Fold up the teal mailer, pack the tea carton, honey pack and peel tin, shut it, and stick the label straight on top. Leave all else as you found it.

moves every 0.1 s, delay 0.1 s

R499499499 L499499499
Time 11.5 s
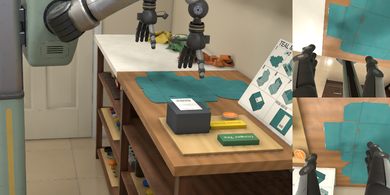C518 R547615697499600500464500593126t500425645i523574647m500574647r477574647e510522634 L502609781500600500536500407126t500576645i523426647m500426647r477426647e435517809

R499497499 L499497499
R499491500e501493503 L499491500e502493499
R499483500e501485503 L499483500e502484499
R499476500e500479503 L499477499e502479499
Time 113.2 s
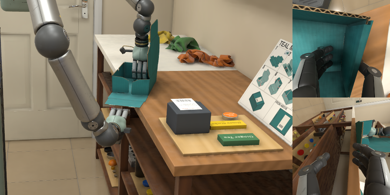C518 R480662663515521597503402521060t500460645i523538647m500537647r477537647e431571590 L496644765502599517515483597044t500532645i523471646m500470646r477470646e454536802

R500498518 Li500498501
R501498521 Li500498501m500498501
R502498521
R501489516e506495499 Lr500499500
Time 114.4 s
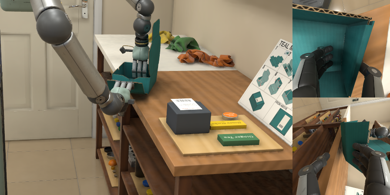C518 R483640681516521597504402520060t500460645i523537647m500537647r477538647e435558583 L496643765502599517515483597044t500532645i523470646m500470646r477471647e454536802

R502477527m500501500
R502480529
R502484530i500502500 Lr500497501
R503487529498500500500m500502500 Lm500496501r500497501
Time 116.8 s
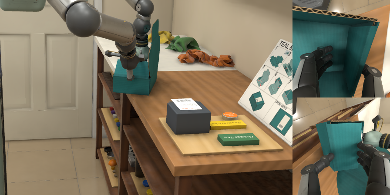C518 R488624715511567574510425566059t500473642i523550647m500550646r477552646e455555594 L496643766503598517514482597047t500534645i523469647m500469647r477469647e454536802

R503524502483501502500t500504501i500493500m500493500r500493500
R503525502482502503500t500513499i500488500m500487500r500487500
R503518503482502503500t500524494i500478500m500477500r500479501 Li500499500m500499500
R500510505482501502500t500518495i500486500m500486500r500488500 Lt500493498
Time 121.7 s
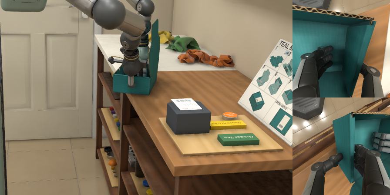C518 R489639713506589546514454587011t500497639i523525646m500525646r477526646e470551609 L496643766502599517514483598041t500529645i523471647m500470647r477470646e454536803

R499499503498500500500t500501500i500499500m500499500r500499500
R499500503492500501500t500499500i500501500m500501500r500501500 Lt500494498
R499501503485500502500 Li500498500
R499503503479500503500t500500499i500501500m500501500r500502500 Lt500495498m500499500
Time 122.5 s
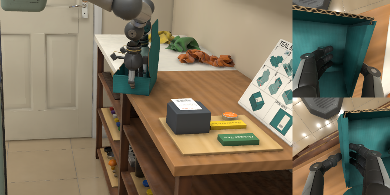C518 R489640713500600510515490598017t500493640i523528646m500528646r477528646e484546636 L496644766502599517514483597042t500530644i523471646m500471646r477470646e454536802

R500503498485501501500t500501501i500493499m500493499r500493499e505485546 Lt500497500
R499502497491501501500t500512495i500488497m500488497r500488497 Lm500499501
Rt500518491i500486497m500486497r500486497 Lt500498500
R499501496498500500500 Lt500499500
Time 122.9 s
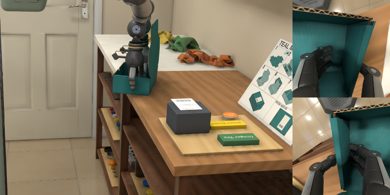C518 R489641713498599488516512598018t500491642i523526646m500527646r477527646e488539655 L496644766502599516515484598042t500529644i523469647m500469647r477470646e454536802

R499501496t500517491i500487497m500487497r500487497 Li500499500
Ri500488497m500488497r500488497 Lt500500499
Rt500515492 Lt500500499
Ri500491498m500491498r500491498 Lt500501500
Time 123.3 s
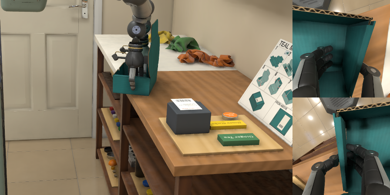C518 R489641712498599487515513598005t500497640i523520645m500520645r477520645e488539656 L496644766502599517515483598042t500530645i523470647m500470647r477470646e454536802

hold
Rt500514493 Li500499500
Ri500490497m500490497r500490497 Lm500499500
Lt500501500
Rt500515492 Lm500499500
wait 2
R500500500502500500500e501497498 L499488500
R500501500504500500500e502494494 L499475500e502481502
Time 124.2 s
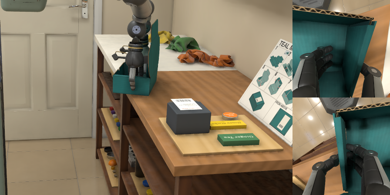C518 R489641712498599487515513598005t500497641i523519645m500520645r477520645e488539656 L496644766502599517515483597044t500532645i523470646m500470646r477470646e454536802

R499501499504500500500e501494492 L499469500i500501500e504472502
R498501499504500499500e501496492 L499469500i500501500e503470500
R498502499504500499500e500499490 L499470500e504471500
R499502499504500500500e500501490 L498472499t500502500i500498500m500498500r500498500e502472498
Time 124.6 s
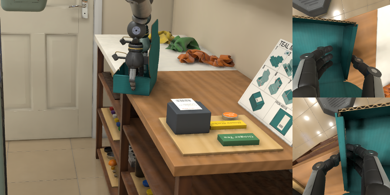C518 R489641712499600493516507599004t500498641i523519645m500520645r477520645e488537652 L496632766503599517515483597045t500532645i523470647m500470647r477470646e455525804

R501502499503499500500i500489497m500489497r500489497 L493477493t500506500i500495500m500495500r500494500e502478495
R504502499501498500500 L488484487499499500500t500509500i500491500m500491500r500491500e501485497
R508502499500498500500 L487488483491502500500t500511500i500489500m500489500r500489500e493492513
R510502499500497500500 L488490481481507499500t500511500i500489500m500489500r500489500e481501534
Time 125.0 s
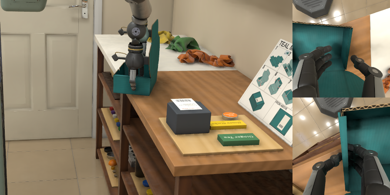C518 R490641712499600497514503599004t500498640i523520646m500520646r477520645e488536649 L494622763503599516514483598053t500536645i523466647m500465647r477466646e455515803

R511502500499497500500 L489491481475509497500e472505546
R513502500499496500500 L490491480472509495500
R516502499499495500500 L493490480471509492500t500503500
R518502498500495500500 L494491480472508491500
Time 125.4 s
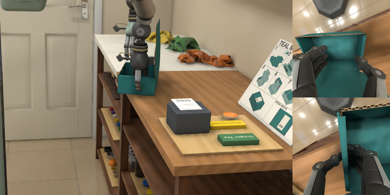C518 R495641712499600497509503600004t500498640i523519646m500520646r477520646e488535649 L489618753505598482525516595073t500546645i523455647m500455647r477455646e445516821

R521502498500494500500 L496492479472507489500
R523502498499493499500 L499494479473506487500
R524502498499493499500 L502496480473504485500
R525502498500493500500 L505498480474503483500e471533514
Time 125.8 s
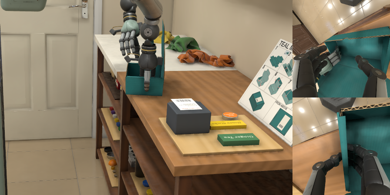C518 R504642711499600497500503600004t500498640i523519646m500520646r477520646e489534650 L487614743514581443540548578075t500547645i523455647m500455647r477455646e430527836

R525502498500493500500 L507501480474502481500e476536507
R524502499499493500500 L509504480475501479500e483540499
R522502499499494500500 L509507480476500478500
R520502499500495499500 L509509480478499478500
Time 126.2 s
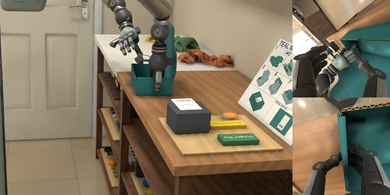C518 R516642711499600497488503599004t500498640i523519646m500520646r477520646e489533655 L490614733529543415559562551075t500547645i523455647m500455647r477455646e419547839

R517501499500495499500 L510508479483498482500
R514501498499495500500 L511507476489497488500
R512502498499496500500 L512505473494496494500
R509502499500497500500 L512504473498496498500
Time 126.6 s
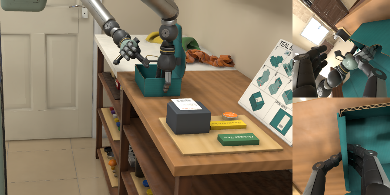C518 R522642711500600497481503598004t500498640i523519646m500520646r477520646e489532657 L494616724537516409571559539075t500547645i523455647m500455647r477455646e419559833

R507501499500498500500 L511504474500497499500
R505502499499498500500 L510504474
R503502499t500513493m500488496r500488496 L509504475500498500500
R501501499500500499500 L506503478e513506484
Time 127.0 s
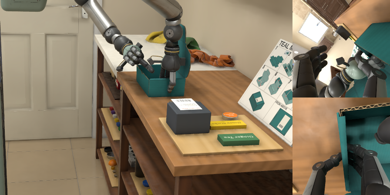C518 R526642711500600497478503597004t500498640i523519646m500520646r477520646e489533660 L499618712541514410570558541075t500547645i523455647m500455647r477455646e424566824

L503501486e509502490
hold
hold
hold
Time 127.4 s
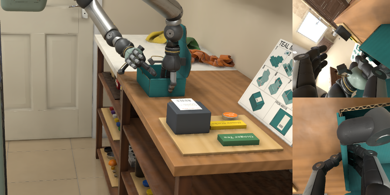C518 R526642711500600498477502597004t500498640i523519646m500520646r477520646e489532660 L501619706542514410570558542075t500547645i523455647m500455647r477455646e426568820

L499500500
hold
hold
L500500500
hold
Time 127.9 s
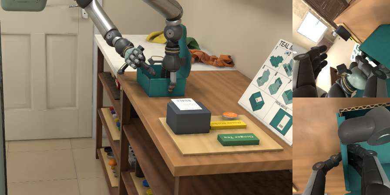C518 R526642711500600498477502597004t500498640i523519646m500520646r477520646e489532660 L501619706542514410570558542075t500547645i523455647m500455647r477455646e426568820

L499500499
hold
Rt500511495m500489497r500489497
Rt500506498i500493498m500492498r500492498 L500501498
Rt500502500i500495498m500494498r500494498 L501503496
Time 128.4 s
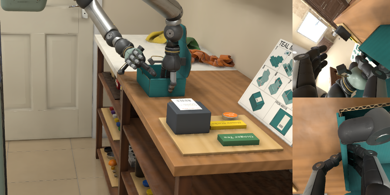C518 R526642711500600498477502597004t500498641i523519646m500520646r477520646e489532660 L501619706542514410570558542075t500547645i523455647m500455647r477455646e426568820

Rt500500501i500496499m500496499r500495499 L501506497
Rt500499501i500497499m500497499r500496499 L500508499
Rt500499501i500499499m500498499r500498499 L499509500
Ri500499500m500499500r500499500 L499511499
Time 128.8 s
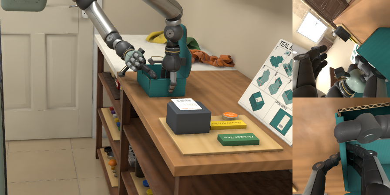C518 R526642711500600497477503597007t500495643i523519646m500519646r477520646e489532660 L501622706542513410570558542073t500545645i523455647m500455647r477455646e427569818

Rt500501500r500498500 L498514499
L497518499t500506500
Rr500498500 L496520499t500509501
L494521498t500513501
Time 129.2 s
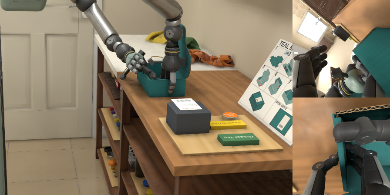C518 R526642710500600497478503597008t500494643i523519646m500520646r477520646e489533660 L503623706543511410572556542066t500538644i523455647m500455647r477455646e427571816

L493521499t500516501
Rr500499500 Lt500519500
Rm500498500 Lt500522500
Lt500524500
